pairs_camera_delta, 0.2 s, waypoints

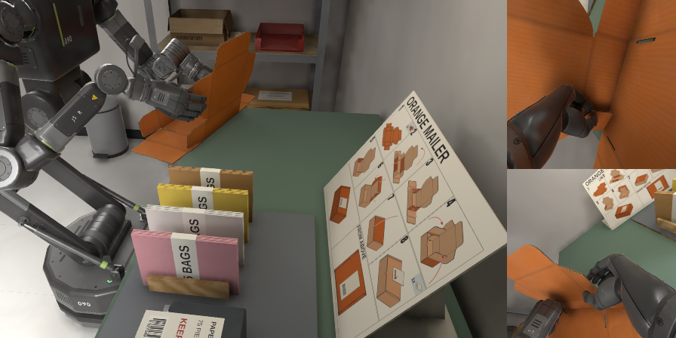R -151 -191 981, 48 -11 87, 79 49 -37, 22, tips 15 29 124, 21 65 126, 4 66 126, -12 65 122, -28 66 109. L -86 -209 1196, 49 49 72, -64 -35 68, 0, tips 15 -41 122, 17 -52 123, 7 -45 62, -10 -43 56, -22 -41 51. Base. Camera 1370, 1 -83 -56

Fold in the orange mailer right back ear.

R: position x=+0 y=+1 z=+0 grip=-8 thumb thumb_x=+0 thumb_y=+3 thumb_z=+1 index index_x=+0 index_y=-6 index_z=+0 middle middle_x=+0 middle_y=-6 middle_z=+0 ring ring_x=+0 ring_y=-5 ring_z=+0 little little_x=+0 little_y=-5 little_z=+0 | L: position x=-2 y=+7 z=+4 rotation rx=+0.2 ry=-0.5 rz=+0.9 thumb thumb_x=+11 thumb_y=-23 thumb_z=-11 index index_x=+7 index_y=+30 index_z=-20 middle middle_x=+0 middle_y=+0 middle_z=+1 ring ring_x=+0 ring_y=+0 ring_z=-1 little little_x=+0 little_y=+0 little_z=+0 | base forward=+0 left=+0 turn_left=+0.0
